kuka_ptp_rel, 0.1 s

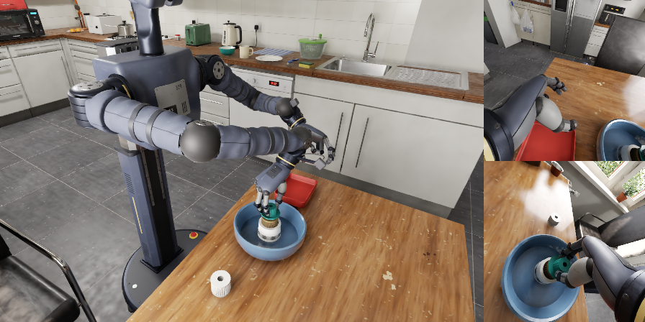R joints 86 -5 -104 66 -88 113 1, 489 -1 120, 0 0 -100, -34 -94 0, 23, tips 16 26 124, 24 65 126, 7 64 125, -10 42 56, -22 42 51. L joints 6 56 -14 128 31 -57 92, 521 247 179, 37 -60 -71, -85 -53 0, 68, tips 15 -5 124, 24 -89 126, 6 -88 125, -10 -40 66, -21 -39 60. Torso joints 680. Base. Camera 801 -591 689, -49 70 -52, 82 58 0

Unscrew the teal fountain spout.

R: PTP_REL {A1 0.18, A2 1.29, A3 0.05, A4 5.28, A5 -5.66, A6 -0.62, A7 -7.32}
R: GRIP(8.5)
L: PTP_REL {A1 0.01, A2 0.14, A3 0.12, A4 0.04, A5 0.20, A6 0.00, A7 0.01}
L: GRIP(68.3)
SET_torso({t1 -1.0})
